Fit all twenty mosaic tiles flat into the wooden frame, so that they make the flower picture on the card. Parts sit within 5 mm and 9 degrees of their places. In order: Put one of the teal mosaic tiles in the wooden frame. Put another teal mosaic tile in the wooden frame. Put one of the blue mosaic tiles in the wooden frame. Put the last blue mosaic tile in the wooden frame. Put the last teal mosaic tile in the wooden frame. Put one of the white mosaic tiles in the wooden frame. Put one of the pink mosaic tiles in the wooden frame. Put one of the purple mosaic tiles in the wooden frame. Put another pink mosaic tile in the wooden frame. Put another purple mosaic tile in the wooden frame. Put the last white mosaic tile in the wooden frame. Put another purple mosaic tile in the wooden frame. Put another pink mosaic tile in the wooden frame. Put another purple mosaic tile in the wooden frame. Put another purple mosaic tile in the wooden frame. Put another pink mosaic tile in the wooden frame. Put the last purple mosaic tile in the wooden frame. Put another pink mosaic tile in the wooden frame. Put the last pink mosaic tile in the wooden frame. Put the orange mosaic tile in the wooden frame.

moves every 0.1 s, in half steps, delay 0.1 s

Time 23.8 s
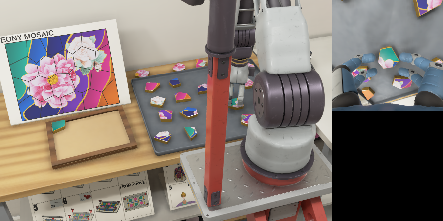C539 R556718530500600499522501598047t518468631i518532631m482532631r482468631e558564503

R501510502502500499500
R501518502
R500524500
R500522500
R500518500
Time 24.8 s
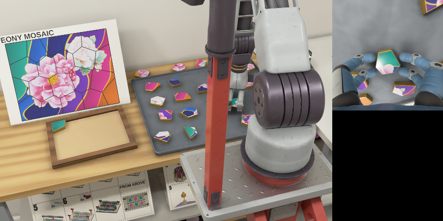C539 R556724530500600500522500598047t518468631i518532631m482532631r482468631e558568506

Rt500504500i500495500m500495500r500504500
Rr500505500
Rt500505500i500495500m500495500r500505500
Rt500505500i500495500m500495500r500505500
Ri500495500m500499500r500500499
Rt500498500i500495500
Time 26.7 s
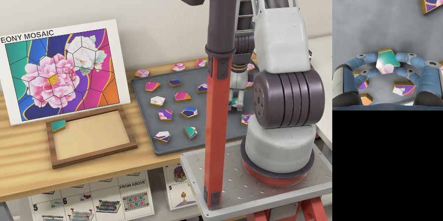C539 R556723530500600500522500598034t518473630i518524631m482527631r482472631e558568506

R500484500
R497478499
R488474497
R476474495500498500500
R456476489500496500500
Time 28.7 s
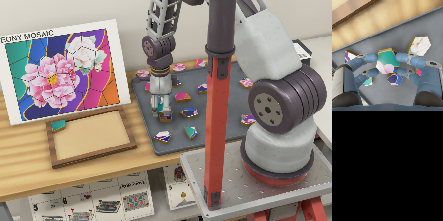C539 R490715515501600501508499600034t519473631i518524630m482527631r482473631e515564486

R411500480499494503500
R411498480499494503500
R411500480500494500500
R412500479500496500500
R412500479500496500500
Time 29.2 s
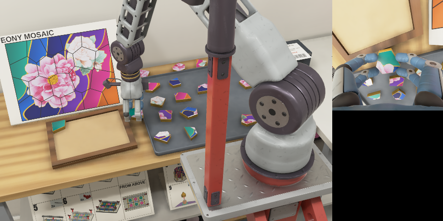C539 R467715509500600500503500600034t519473631i518524630m482527631r482473631e503568480

R411498480500494500500
R410500478500494500500
R411500480499494503500
R411500480499494503500
R411500480501494502500
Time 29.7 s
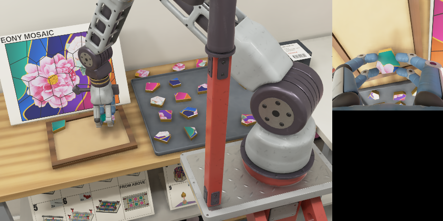C539 R444715504500600500498500600034t519473631i518524630m482527631r482473631e492574474

R410504478500494500500
R411504480500494500500
R412506479
R417506479501496502500
R430506484501496502500
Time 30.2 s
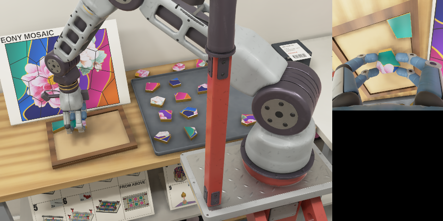C539 R421716499500600500494500600034t519473631i518524630m482527631r482473631e482584468

R444504487500496500500t500504498i500494499m500493498r500509496
R465504494
R481504495499498503500
hold
hold
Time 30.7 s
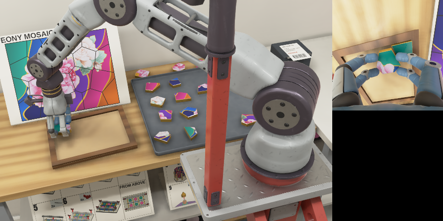C539 R411717496500600500491500600034t519474630i518524631m482527631r482473630e476592466

R500500500500500500500
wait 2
R502502499502500499500
R501502497503498497500
R501506497
R502508499
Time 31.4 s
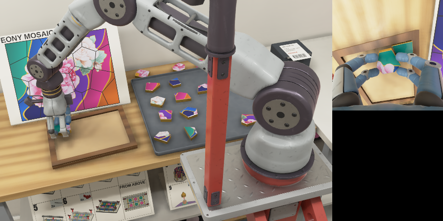C539 R411717496500600501490499600034t519474630i518524631m482527631r482473630e476592465

R500510500
R500510500
R498508501
R499506503
R499506503i500493497r500508497
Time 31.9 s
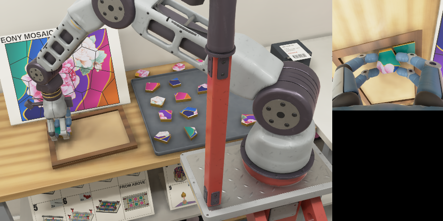C539 R411720496501600501490499599034t519474630i518524631m482527631r482473630e475593466

R500508500
R497506499
hold
hold
hold
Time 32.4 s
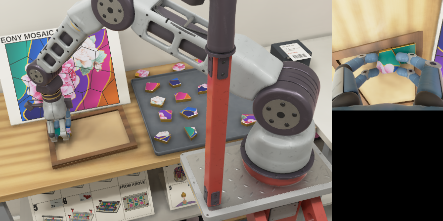C539 R411721496501600501490499599034t519474630i518524631m482527631r482473630e475595466

Rt500501500i500497499m500496499r500504499
Rt500499500i500499500m500499500r500501500
R500500500i500501500m500501500r500499500
Rt500499500
Rt500499500i500502500m500502500r500498500
Rt500498500i500502500m500502500r500498500
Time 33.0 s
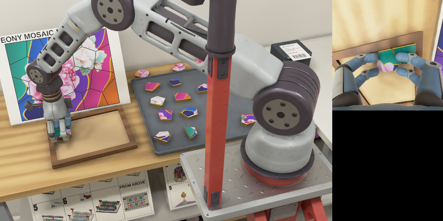C539 R410721496501600501490499599036t519473631i518525631m482528631r482472631e475595466

Rt500496500i500505500m500504500r500496500
Ri500504500r500497500
Rr500498500
Ri500502500
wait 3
R500498500
R500494500
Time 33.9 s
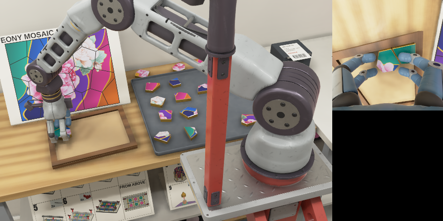C539 R411721496501600501490499599045t519469631i518530631m482532631r482469631e475595466

R500492500498500501500i500501500
R511488504496502502500i500502500
R526482510498506501500m500499499
R553476521500510500500i500501500
R583476532500516500500
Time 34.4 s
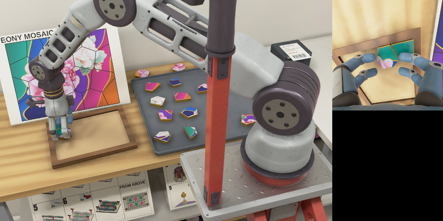C539 R413718497500600500492500600046t519469631i518531631m482532631r482469631e476592467

R609478546500522500500
R626480555500524500500
R632486558500526500500
R634492562500526500500
R633498565499528498500
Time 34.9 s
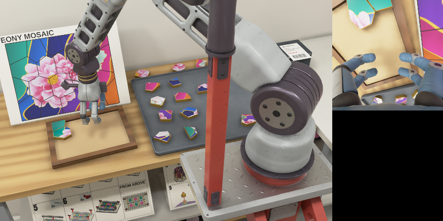C539 R440713509499600500510500599047t519469631i518531631m482531631r482469631e491577474

R632500569499528498500
R630500570499526498500
R628500573500526500500
R627500576502526499500
R625500579501526497500
